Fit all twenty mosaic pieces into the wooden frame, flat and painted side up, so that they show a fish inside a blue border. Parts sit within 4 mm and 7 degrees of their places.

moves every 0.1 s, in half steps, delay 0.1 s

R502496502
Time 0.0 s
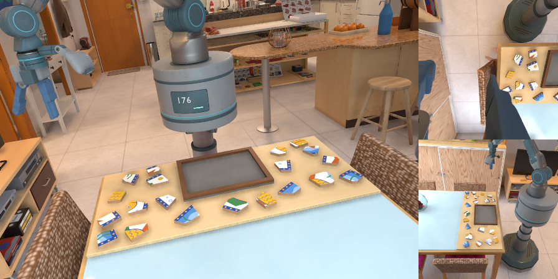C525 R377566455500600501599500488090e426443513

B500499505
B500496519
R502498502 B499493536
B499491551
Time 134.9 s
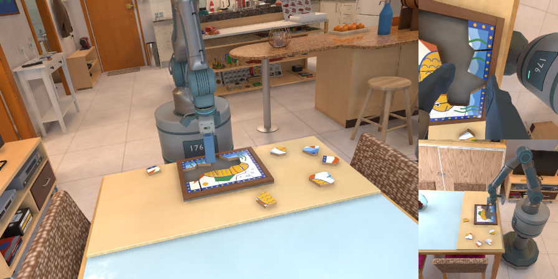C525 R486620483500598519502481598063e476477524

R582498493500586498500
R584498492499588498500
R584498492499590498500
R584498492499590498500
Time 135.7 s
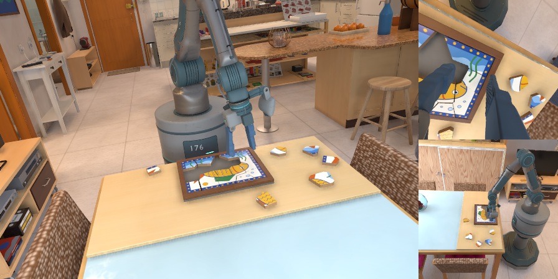C525 R522620479517598505596482523063e487478526

R577498491498582498500
R573496491498578498500
R570496493498574499500
R567498494499572498500
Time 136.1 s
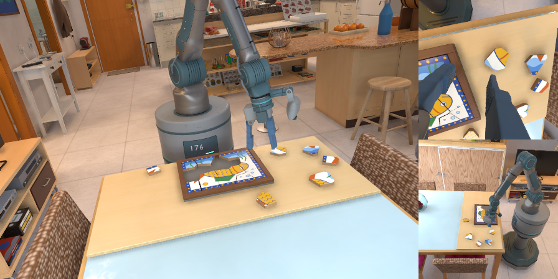C525 R539620477516598494591483462063e496479528

R565498492499572498500
R565498492500572500500
R568502493500574500500
R572504493498578499500
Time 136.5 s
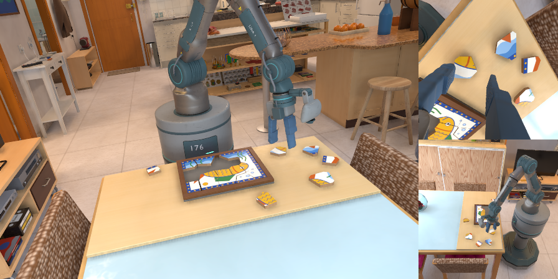C525 R554620475510599486558483421063e505483529

R565506494499572497500
R553508495499560497500
R533506497500540500500
R516504500500520500500
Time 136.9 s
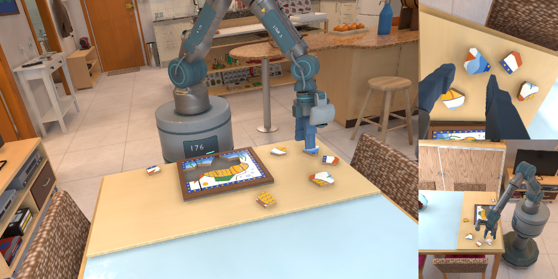C525 R568622473501598482510482402063e516489528

R506502500500508498500
hold
hold
R498496502
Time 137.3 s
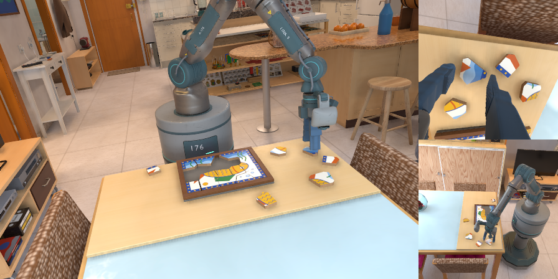C525 R571623473500598483501483402063e519491527

hold
hold
hold
R496496500
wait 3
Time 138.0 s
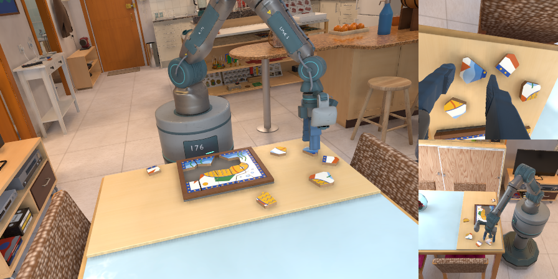C525 R570623473500598483501483402063e518491527

R498506504
R498514504
R498520502
R498518502498502500500
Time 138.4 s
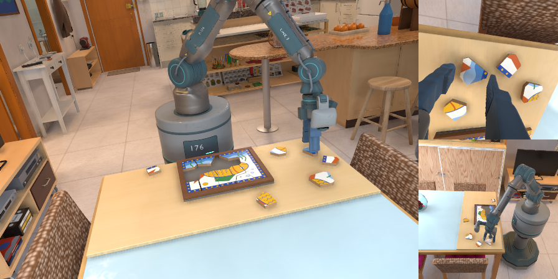C525 R570625473500598483501483402063e519492527

R498514502
R498508502500500500500
hold
R498498500
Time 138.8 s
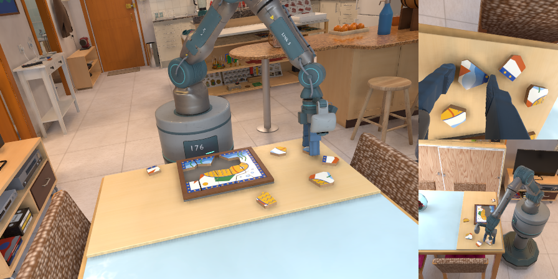C525 R570629473500598482500482402063e521494526

hold
R498498502500500500487
hold
hold
hold
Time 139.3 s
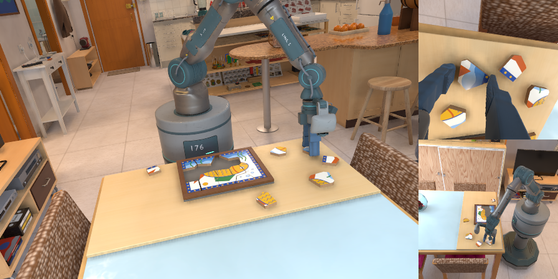C525 R570629473499598482500482402060e521494526

hold
hold
R498496500500500500495
hold
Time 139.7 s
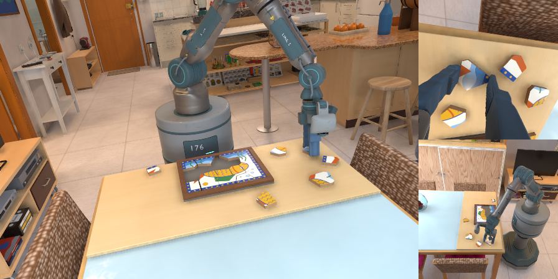C525 R570629473499598482500482402054e521494526

hold
hold
R498490502
R498482502
R498474502
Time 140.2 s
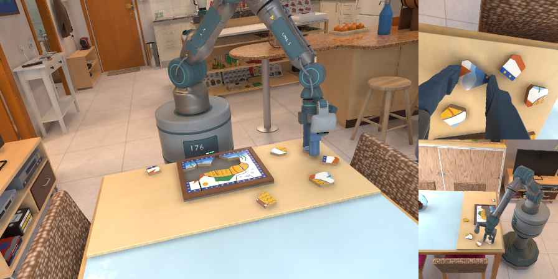C525 R570628473499598482500482402054e521494526

R496466502500496500500
R488466502500488500500
R476470504500476500500
R460480508500454500500
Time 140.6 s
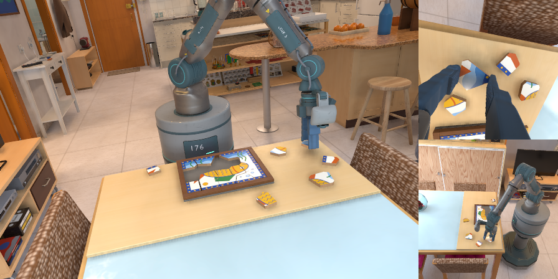C525 R569621473501598482507482402054e517490528

R445488508500436500500
R437494509500428498500
R435496511501424498500
R435496511500424500500
